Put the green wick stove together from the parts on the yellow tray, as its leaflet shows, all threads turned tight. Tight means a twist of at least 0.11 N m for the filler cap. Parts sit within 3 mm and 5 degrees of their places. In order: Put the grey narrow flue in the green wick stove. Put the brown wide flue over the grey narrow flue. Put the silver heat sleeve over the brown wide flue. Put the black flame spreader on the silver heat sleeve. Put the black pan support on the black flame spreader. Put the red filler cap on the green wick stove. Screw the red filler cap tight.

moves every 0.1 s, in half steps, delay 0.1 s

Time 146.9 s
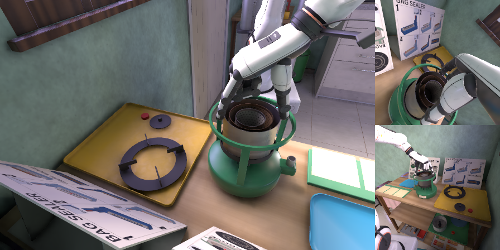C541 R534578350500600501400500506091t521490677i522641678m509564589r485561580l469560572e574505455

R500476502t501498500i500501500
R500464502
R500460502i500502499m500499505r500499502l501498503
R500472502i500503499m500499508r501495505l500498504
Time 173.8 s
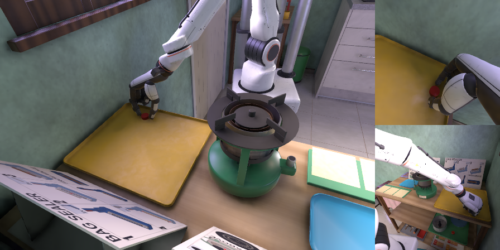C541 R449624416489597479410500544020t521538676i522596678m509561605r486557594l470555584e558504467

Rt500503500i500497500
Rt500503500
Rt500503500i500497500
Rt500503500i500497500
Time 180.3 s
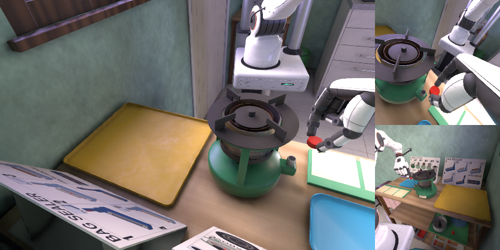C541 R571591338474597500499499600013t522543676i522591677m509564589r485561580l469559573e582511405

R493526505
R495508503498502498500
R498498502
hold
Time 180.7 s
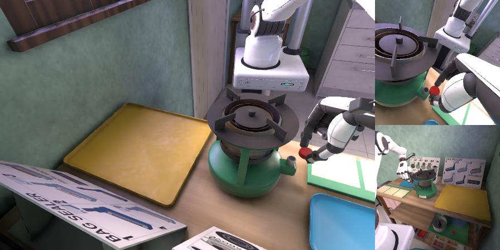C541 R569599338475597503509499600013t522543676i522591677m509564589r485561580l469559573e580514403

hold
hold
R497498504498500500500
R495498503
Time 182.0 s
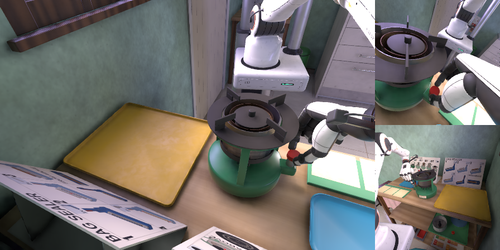C541 R563604340475597506509496600013t522543676i522591677m509564589r485561580l469559573e578516402

hold
hold
hold
R500502502
R500506502
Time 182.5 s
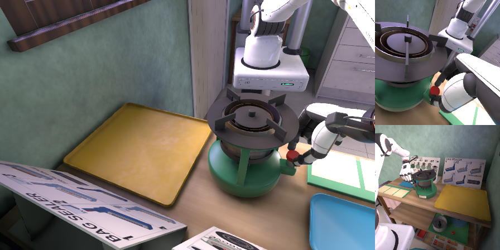C541 R563604340475597506508496600013t521543676i522591677m509564589r485561580l469559573e578516402

R498508502
R498506502
R500506502
R500506502
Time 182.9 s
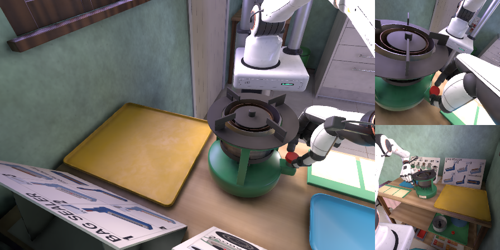C541 R563606340475597506509496600013t521544676i522591677m509564589r485561580l469559573e578517401

hold
R500498502
hold
R500498502
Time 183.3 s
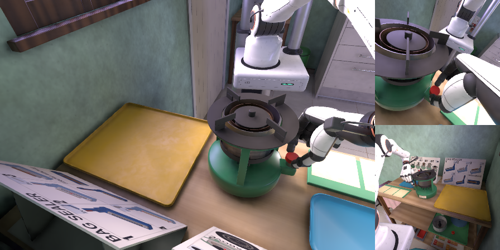C541 R563606340475597506509496600013t521544676i521592678m509564589r485561580l469559573e578517401

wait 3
Rt500504499i501495499
R500500502498500500500t500501500i500499500
R500504502t500499500i500501500
R501506504496500499500t500498500i500501500
R501510504494500499500t500498500i500501500
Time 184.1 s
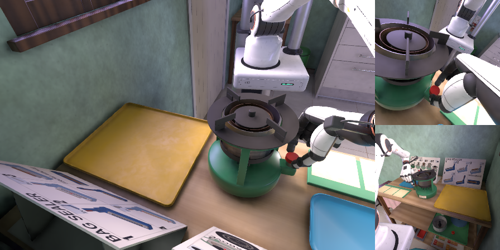C541 R563606340475597505508497600014t521543676i521593678m509564589r485561580l469559573e578516402

R501508504494500499500
R499504504496500497500
Ri500499500
hold
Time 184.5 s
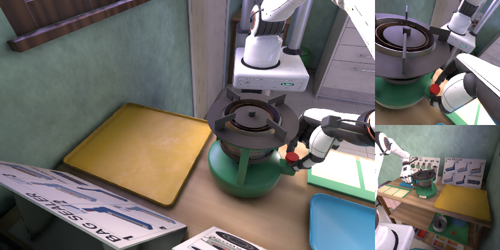C541 R564608340476597502508500600016t521542676i522594678m509564589r485561580l469559573e578514403

Rr501500500l499500500
Rt500500501i500498500m499498516r501496514l501496512
Rt500502501i500496500
Rt500503500
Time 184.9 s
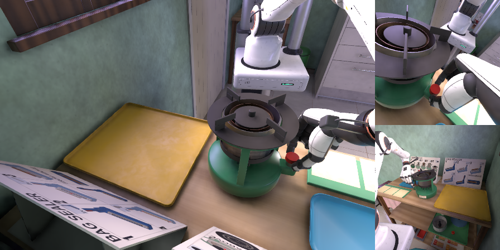C541 R564608340476597502508500600015t521541676i522593678m509561597r486558587l469556579e577514403

Rt500505500i499500500
Rt500503499i500497499
Rt501506498i501493498m500500498r499500498l500501498
Rt501509497i502489497m500500495r500500496l501501496
Rr500500496
Rt501509498m500500495r500500496l501501496
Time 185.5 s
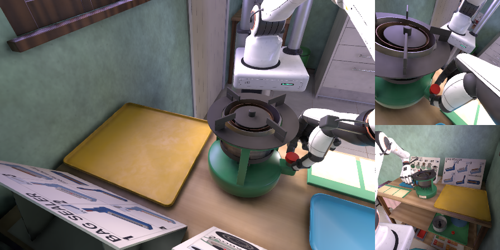C541 R564608340476597502509500600012t521543676i522591678m509562603r486557592l470556583e577514403

Rm500500496r500500496l501501496
Rm500500496r500500496
Rm500500496r500501496l500501497
Rm500500496r500501496l500501497
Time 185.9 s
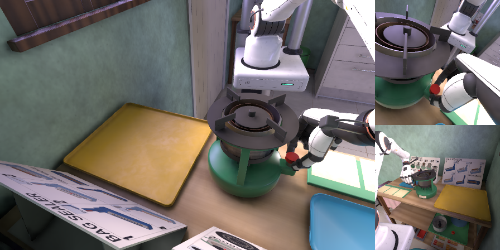C541 R564608340476597502509500600012t521543676i522591678m509562597r486557586l470557578e578514403

Rm500500496r500501496l500501497
Rm500500496r499501496l500501497
hold
Rm500501497r499502498l500501498
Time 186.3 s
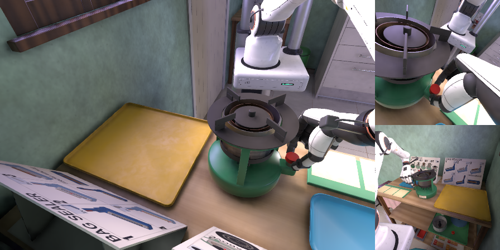C541 R564608340476597502509500600012t521543676i522591678m509562592r486558582l470558574e577514403

hold
hold
Rt501505499i501495499m500499503r500499502l500499502
Rt500496500i500504500m500499504r500498503l501499503
Rt498495500i502505500m500499505r500498504l501499504
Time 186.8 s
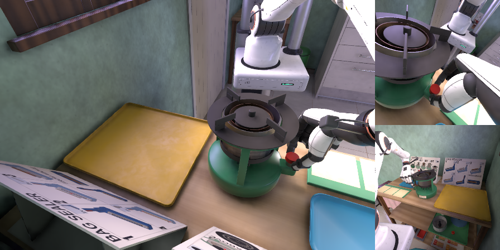C541 R564608340476597502509500600012t521543676i522591678m509562590r486560580l469559572e577514403

Rt491498500i509502500m500500504r500499504
Rt484503500i515497500m500500504l501500502
Rt481509500i517491500r500500502l501500502
Rt487510500i512490500m500500502r500500502
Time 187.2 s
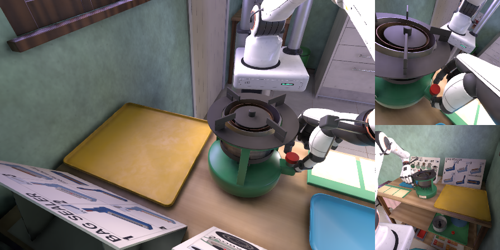C541 R564608340476597502508500600016t512540676i531594678m509562596r486558585l469558577e577514403

Rt497510500i503490499m500500502l500499502
Rt506511499i496490498r500500502
Rt509511499i493489497
Rt509506500i494492498m500500501
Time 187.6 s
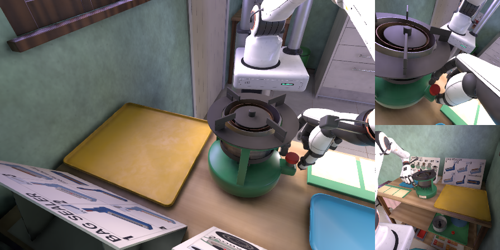C541 R564608340476597502508500600000t502553676i541584678m509562598r486557587l469557579e577514403

Rt509504500
Rt511504499i494493497m500500501r500500501l501500501
Rt512504498i493493496
Rt513505497i491493496
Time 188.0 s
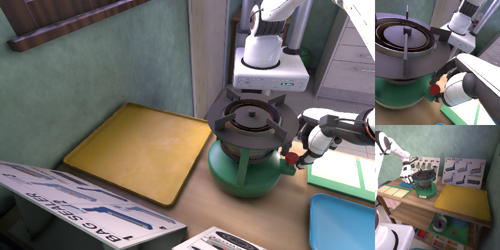C541 R564608340476597502508500600001t506551677i538586678m509562599r486557588l469557579e577514403

Rt513506497i490493496m500500501
Rt514508497i491492497
Rt513510497i493491497
Ri496490498
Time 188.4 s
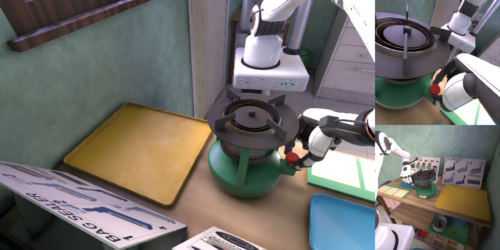C541 R564609340476597502508500600011t515544677i527590677m509562600r486558589l470557580e578514403

Rt505500500i497502501
Rt503497500i499505501
Rt501496499i499505500
Rt495497499i505503499
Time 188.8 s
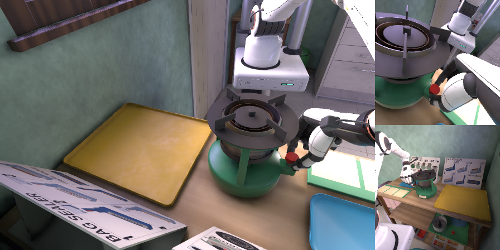C541 R564608340476597502508500600014t522542677i522593678m509562600r486558589l470557580e578514403

Rt486501500i513499500
Rt480507500i519493500
Rt482510500i516490500
Rt491511499i507490499
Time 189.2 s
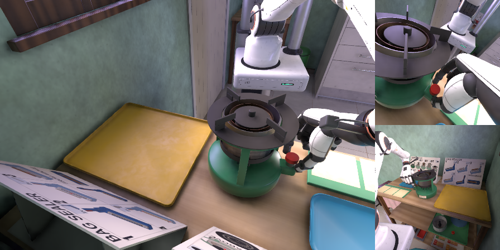C541 R564608340476597502508500600015t510541677i535593678m509562600r486558589l470557580e577514403

Rt502511499i498490498
Rt509512499i494489497
Rt510507500i494491498
Rt509505500
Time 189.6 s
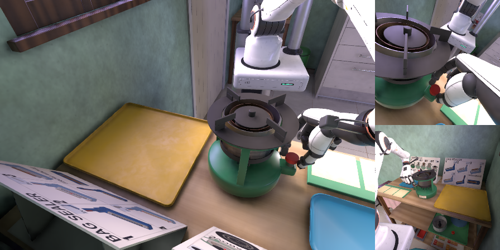C541 R564608340476597502508500600000t503553676i541584677m509562600r486558589l470557580e577514403

Rt510504500i494493498
Rt511504499i493493497
Rt513504498i491493496
Rt514505497i491493496
